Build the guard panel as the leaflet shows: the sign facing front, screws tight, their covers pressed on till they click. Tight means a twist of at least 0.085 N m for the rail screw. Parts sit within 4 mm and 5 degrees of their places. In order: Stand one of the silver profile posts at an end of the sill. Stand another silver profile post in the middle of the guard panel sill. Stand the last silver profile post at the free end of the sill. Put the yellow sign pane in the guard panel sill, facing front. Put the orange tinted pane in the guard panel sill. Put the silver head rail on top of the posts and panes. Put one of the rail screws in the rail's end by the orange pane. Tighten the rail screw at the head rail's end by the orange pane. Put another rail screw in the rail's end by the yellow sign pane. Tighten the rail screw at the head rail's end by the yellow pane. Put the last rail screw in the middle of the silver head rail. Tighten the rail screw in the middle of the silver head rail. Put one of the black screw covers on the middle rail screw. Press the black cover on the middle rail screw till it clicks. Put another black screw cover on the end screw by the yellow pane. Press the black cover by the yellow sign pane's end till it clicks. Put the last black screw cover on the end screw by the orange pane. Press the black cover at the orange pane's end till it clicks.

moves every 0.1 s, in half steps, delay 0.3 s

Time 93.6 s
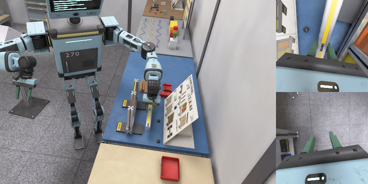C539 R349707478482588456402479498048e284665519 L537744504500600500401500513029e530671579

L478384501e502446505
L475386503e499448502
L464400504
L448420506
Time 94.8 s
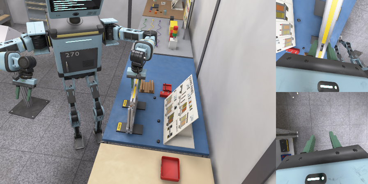C539 R348707478482588456402479498048e284665519 L509699507500600500401500511029e532649582

hold
L500498500
hold
L500500500
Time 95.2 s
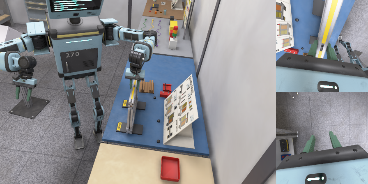C539 R349707478482588456402479498048e284666519 L508701507500600500401500511029e532649581

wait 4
L498502499
L498504499
L497506501
L499506502
L500506500
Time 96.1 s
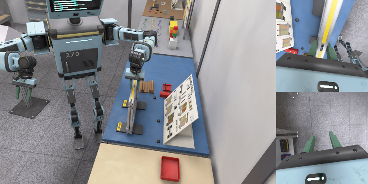C539 R349707478482588456402479498048e284666519 L508701507500600499401500511029e532650581

L500508500
L500510500
L500508500
L500508500
